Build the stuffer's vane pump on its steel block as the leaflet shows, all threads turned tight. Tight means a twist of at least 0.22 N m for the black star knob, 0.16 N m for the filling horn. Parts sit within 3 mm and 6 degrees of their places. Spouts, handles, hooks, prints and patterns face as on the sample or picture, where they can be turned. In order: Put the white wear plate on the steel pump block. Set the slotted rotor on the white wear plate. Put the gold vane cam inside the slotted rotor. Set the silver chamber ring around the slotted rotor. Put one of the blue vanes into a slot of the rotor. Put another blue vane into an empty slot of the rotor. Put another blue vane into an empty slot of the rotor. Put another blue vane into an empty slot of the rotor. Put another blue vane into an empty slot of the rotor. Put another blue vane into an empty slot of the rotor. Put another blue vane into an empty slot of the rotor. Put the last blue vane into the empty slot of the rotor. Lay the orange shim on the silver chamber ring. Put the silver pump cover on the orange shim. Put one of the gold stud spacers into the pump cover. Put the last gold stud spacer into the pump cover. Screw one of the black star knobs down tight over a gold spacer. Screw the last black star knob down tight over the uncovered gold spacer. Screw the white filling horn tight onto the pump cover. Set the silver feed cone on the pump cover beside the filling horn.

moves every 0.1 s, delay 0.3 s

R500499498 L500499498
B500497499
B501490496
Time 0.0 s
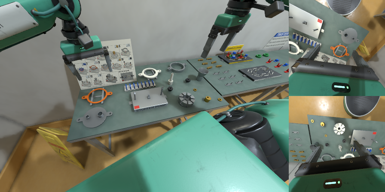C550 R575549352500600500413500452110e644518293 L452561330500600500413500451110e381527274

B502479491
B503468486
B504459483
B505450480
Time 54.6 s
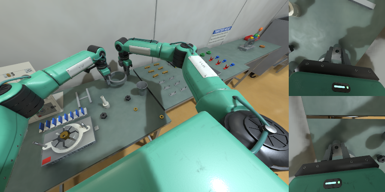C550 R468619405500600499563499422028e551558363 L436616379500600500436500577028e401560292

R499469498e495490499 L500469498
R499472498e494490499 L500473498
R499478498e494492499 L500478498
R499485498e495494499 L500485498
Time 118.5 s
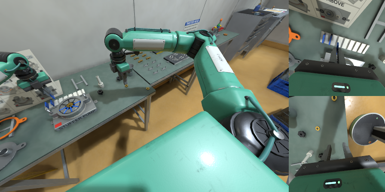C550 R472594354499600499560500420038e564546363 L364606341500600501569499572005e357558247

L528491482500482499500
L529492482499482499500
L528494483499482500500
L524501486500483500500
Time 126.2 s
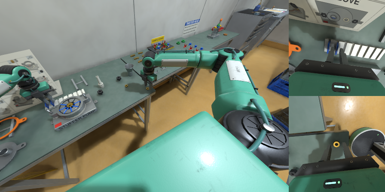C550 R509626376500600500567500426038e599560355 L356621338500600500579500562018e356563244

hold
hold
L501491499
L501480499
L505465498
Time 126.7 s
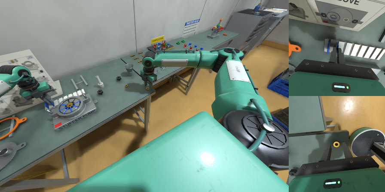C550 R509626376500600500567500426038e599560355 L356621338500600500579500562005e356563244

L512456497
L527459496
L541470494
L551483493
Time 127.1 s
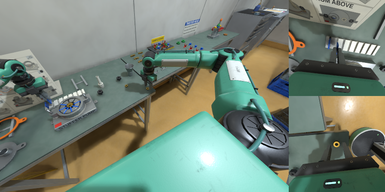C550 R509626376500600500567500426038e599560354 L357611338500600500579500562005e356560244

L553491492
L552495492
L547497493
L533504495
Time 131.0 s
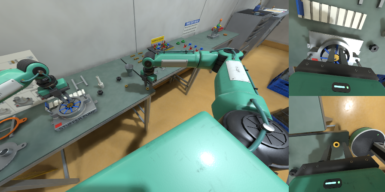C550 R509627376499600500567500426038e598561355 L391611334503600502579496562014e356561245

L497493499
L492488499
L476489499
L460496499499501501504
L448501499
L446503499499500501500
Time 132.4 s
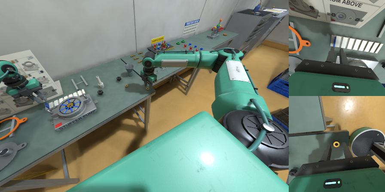C550 R509627376500600500567500426038e599561355 L352613333501600501579499561018e353561239

hold
hold
hold
hold
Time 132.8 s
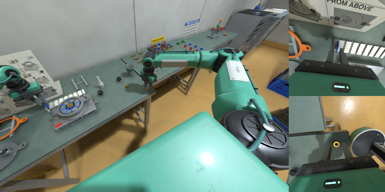C550 R509627376500600500567500426038e599561355 L350618333500600501579499561018e354563239

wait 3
L500501499
L500503500
L501506500
L501508499
L501507499
L500505499
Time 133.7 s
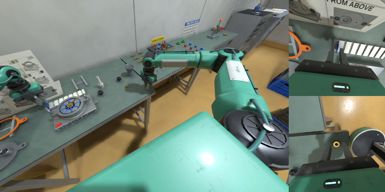C550 R509627376500600500567500426038e599561355 L350619334500600501579499561018e354563240

hold
hold
L501499499500500500482
hold
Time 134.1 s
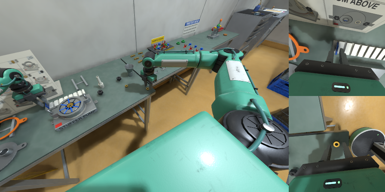C550 R509627376500600500567500426038e599561355 L350622334500600501579499561018e354564240

hold
hold
hold
hold
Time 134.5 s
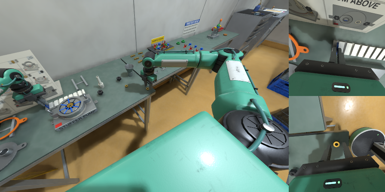C550 R509627376500600500567500426038e599561355 L350622334500600501579499561005e354565240

L501491499
L503482499500501500500
L514473500500505500500
L527468500500510500500
Re499501501 L538470500500515500500e502486506
L544475500500517500500
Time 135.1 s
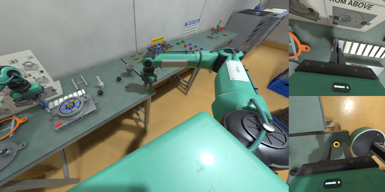C550 R509627376500600500567500426038e599561355 L351617334500600501580499560005e354563240

L546479500500518500500
L547478500500519500500
L547478500500519500500
L547479500500518499500
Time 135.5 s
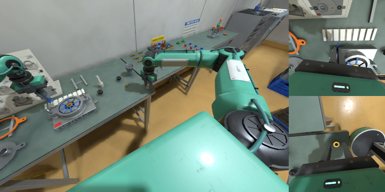C550 R509626376500600500567500426038e599560355 L366605334500600501591500542005e354557241

L546480500500518499500
L542485500500518500500
L534500500500518500500
L524515500499516499500
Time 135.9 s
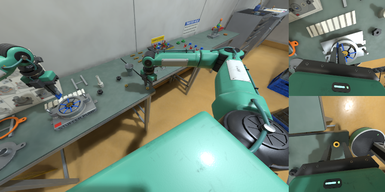C550 R509626376500600500567500426038e599560355 L386597335500600501599500517005e356553245

L513522499499512499500
L504519499500508500500
L500511498
hold
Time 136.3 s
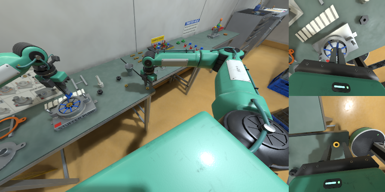C550 R509626376499600500567500426038e598560355 L398598335500600500600500492005e358554251

hold
hold
hold
hold
L500499499
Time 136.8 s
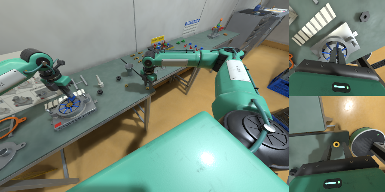C550 R509626376499600500567500426038e599560355 L399603335500600500599500487005e359556251

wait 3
L500500499
L500501499500499501500
L500502498
L500503498
L500504499
L500505499
L500505499
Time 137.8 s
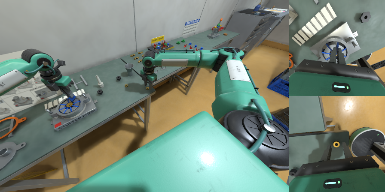C550 R509626376500600500567500426038e599560355 L399603335499600500599501488005e359556251

L500505499
L500505499
L500506499
L500506498
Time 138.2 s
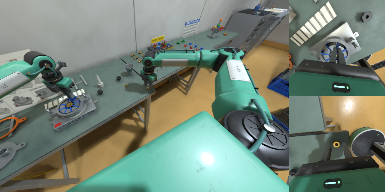C550 R509626376499600500567500426038e599560355 L399606335499600500599501488005e359557251

L500505498
L500505499
L500505499
L500504499
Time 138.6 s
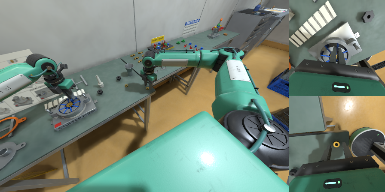C550 R509626376499600500567500426038e599560355 L399608335499600500599501488005e359559251

hold
hold
hold
hold
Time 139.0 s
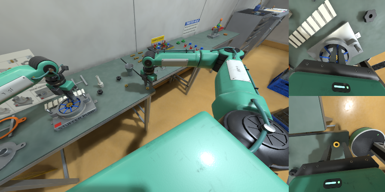C550 R509626376499600500567500426038e599560355 L399610335499600500599501488005e359560251

hold
L499500499
hold
hold
L500500499501500500510
L500500499501500500509
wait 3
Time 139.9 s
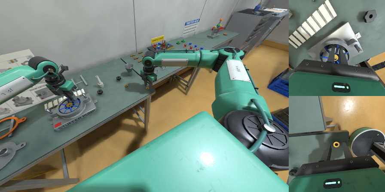C550 R509626376499600500567500426038e599560355 L398610335499600501599501488015e359560251

hold
hold
hold
L499492498
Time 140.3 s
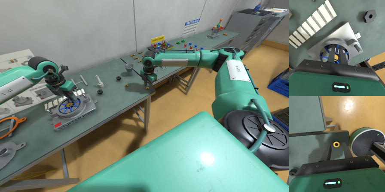C550 R509626376499600500567500426038e599560355 L399610335499600501599501488014e358560251

L496484497500502500500
L482481495500507500500
L467485491500513500514
L455494487500517500500e489495478
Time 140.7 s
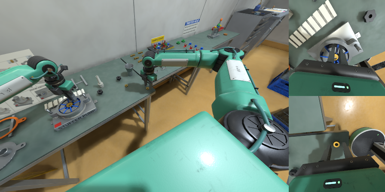C550 R509626376500600500567500426038e599560355 L398609335499600501599501488014e358559251

L451502486500518500500
L450505486500519500500
L450506486499519500500
L450505487500519500500
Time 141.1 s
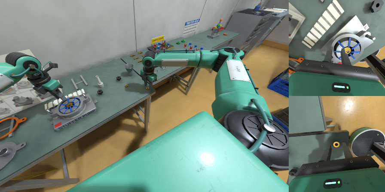C550 R509626376499600500567500426038e599560355 L384605331499600501595501469028e355557244

L451506487500519500500
L451505486500519500500
L451505486500519500500
L450505486500520500500
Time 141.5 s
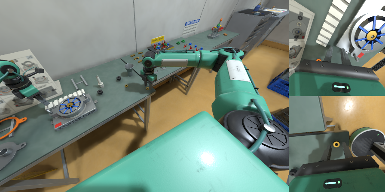C550 R509626376500600500567500426038e599560355 L363608326500600501583500445028e351558234

L451505487500520500500
L451505487500519500500
L452505487500519501500
L451506486500519501500
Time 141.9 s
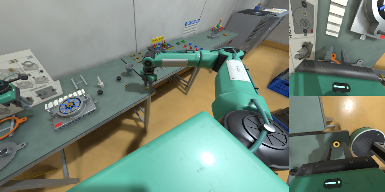C550 R509626376500600500567500426038e599560355 L343610320501600500565500424028e350559227

L452506487500519500500
L457510488500518500500
L467515491500516501500
L481518494500513501500
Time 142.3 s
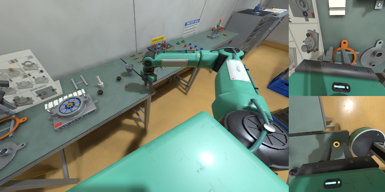C550 R509626376500600500567500426038e599560355 L322613315501600500542500409028e349560225

L493516498500508500500
L499510499500504500500
hold
hold
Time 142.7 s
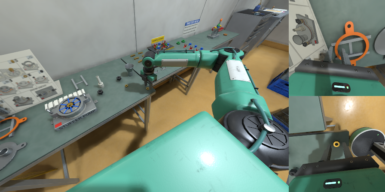C550 R509626376500600500567500426038e599560355 L310619312501600500522500402028e350562227

hold
hold
hold
L502498500
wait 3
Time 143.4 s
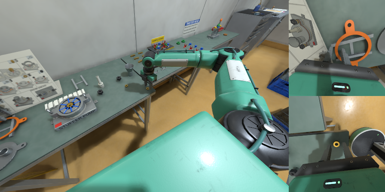C550 R509626376500600500567500426038e599560355 L310621312501600500520500402028e350563227

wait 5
L501501499
L501504499
L501507500501500501500
L501509500
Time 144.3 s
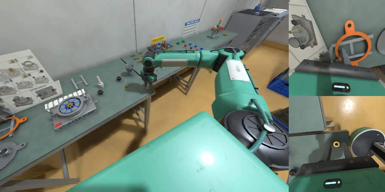C550 R509626376500600500567500426038e599560355 L310621312501600500520500402028e350563227

L501509499
L501506499
L501502500
hold
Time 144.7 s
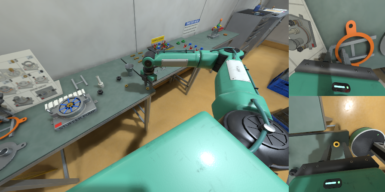C550 R509626376500600500567500426038e599560355 L310625312500600501520501402028e350564227

L501499499
L501499499500500500472
hold
hold
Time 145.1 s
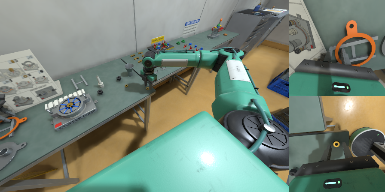C550 R509626376500600500567500426038e599560355 L310626312500600501520501402028e350565227

hold
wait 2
L501490499
L501480499e500489502
L501463499
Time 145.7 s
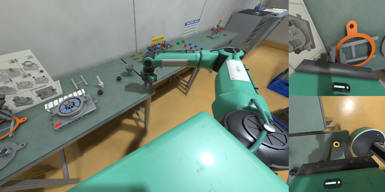C550 R509626376500600500567500426038e599560355 L311626312500600501520501402010e350565227

L503451500
L512447504
L524453507
L538469512
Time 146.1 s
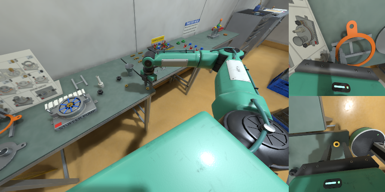C550 R509626376500600500567500426038e599560355 L311616312500600501520501402010e350561226

L549483516
L554493518
L554496517500499499500
L555498517
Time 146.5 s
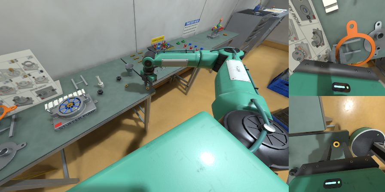C550 R509626376500600500567500426038e599560355 L322600316500600501520501402010e349554226

L554498517
L554497518
L554497518e508496523
L554497517
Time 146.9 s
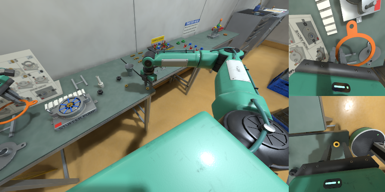C550 R509626376500600500567500426038e599560355 L344598324500600501521500402010e350554230

L554497517
L554498517
L554498517
L551498517
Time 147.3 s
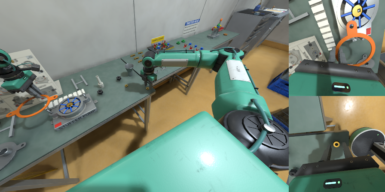C550 R509626376500600500567500426038e599560355 L366597332500600500521500402010e353553238

L546499515
L531505509
L515510503
L503508500
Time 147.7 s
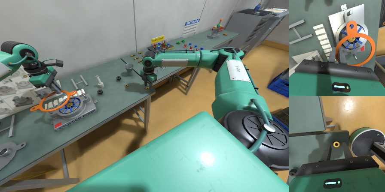C550 R509626376500600500567500426038e599560355 L388597339500600500521500402010e358553249

L500503499
hold
hold
hold
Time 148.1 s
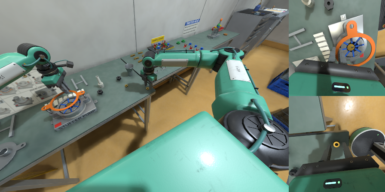C550 R509626376500600500567500426038e599560355 L394600341500600500521500402010e361554254

hold
L499499498
hold
hold
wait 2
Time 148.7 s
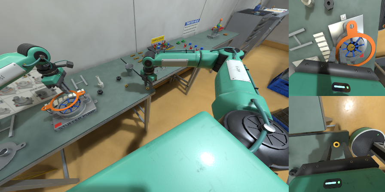C550 R509626376499600500567500426038e599560355 L393600341500600500521500402010e360554254

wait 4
L499499499500499500500
L499500499500498501500
hold
L500501498
L500503498
L500505499
L500505499
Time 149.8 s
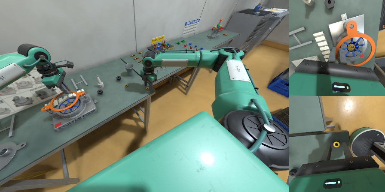C550 R509626376500600500567500426038e599560355 L393601341499600500523500403010e360554254

L500505499
L500505499
L500505499
L500505499
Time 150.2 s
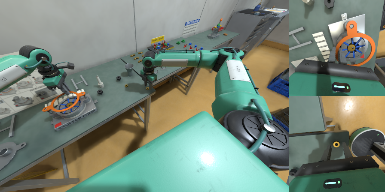C550 R509626376500600500567500426038e599560355 L393603341499600500523500403010e360555254

L500505498
L500505498
L500505498
L500505499
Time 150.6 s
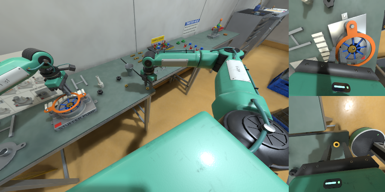C550 R509626376499600500567500426038e599560355 L393605341499600500523500403010e360557254

L500505499
L500505499
L500505499
L500505499
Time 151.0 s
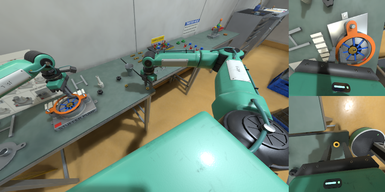C550 R509626376499600500567500426038e599560355 L393608341499600500523500403010e360558254

L500505499
L500504498
hold
hold
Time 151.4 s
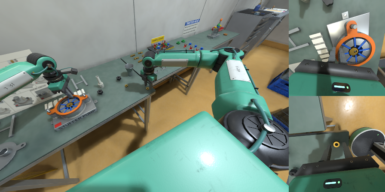C550 R509626376500600500567500426038e599560355 L393610341499600500523500403010e360559254

L500499499
hold
L500499499500500500510
L500499500500500500505
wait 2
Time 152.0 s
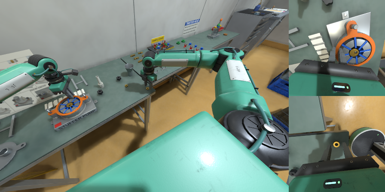C550 R509626376500600500567500426038e599560355 L393611341499600500523500403010e360560254

hold
hold
hold
hold
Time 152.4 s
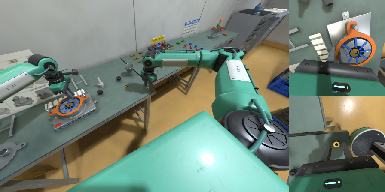C550 R509626376499600500567500426038e599560355 L393611342499600500523500403015e360560254

hold
hold
hold
hold
